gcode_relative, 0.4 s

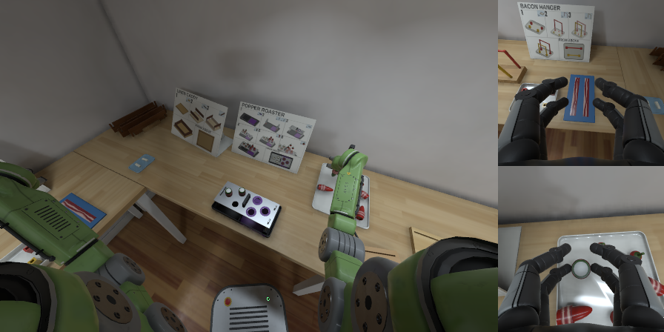R 629 -484 102, 55 -34 -76, -52 -85 0, 27, tips 19 -22 147, 18 21 147, -18 23 147, -18 -24 147. L 414 681 314, 35 74 -58, 91 -43 0, 40, tips 18 28 147, 18 -28 147, -18 -28 147, -18 28 147. Base. Camera 110 -4 741, 65 -3 -76, -5 -100 0

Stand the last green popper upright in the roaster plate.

T1 G91 G1 X-0.3 Y0.2 Z10.0 A0.0 B0.0 C0.0 S27.8
T1 M100 (middle) 0.0 -1.0 -0.7
T1 M100 (ring) 0.0 1.3 -0.1
T2 G91 G1 X0.0 Y0.0 Z0.0 A0.0 B0.0 C0.0 S39.9
